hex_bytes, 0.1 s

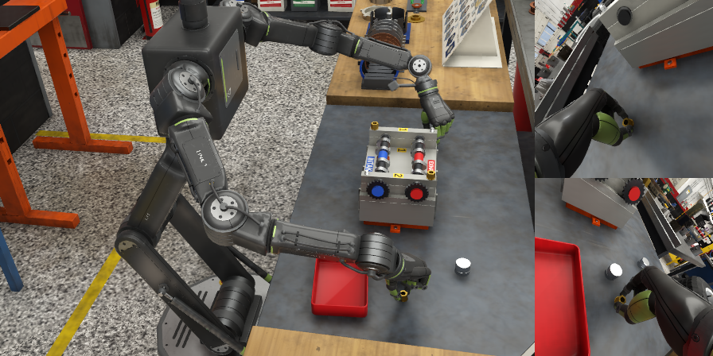R 219 1002 976, 5 100 -1, 74 -3 67, 3, tips 18 35 123, 15 60 124, 6 45 63, -10 43 56, -22 42 51. L 413 1007 1589, 1 100 0, -38 1 93, 5, tips 16 -33 124, 15 -61 125, 6 -45 62, -11 -43 56, -22 -42 51. Base. Camera 1026, -4 57 82, 100 7 0

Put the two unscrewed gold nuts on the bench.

7FE7FE81A800800800FFF7EE77383A7E089884A800800800800800800800800800800800800800800800EBE7FF8258008007E3801800800800800800800800800800800800800
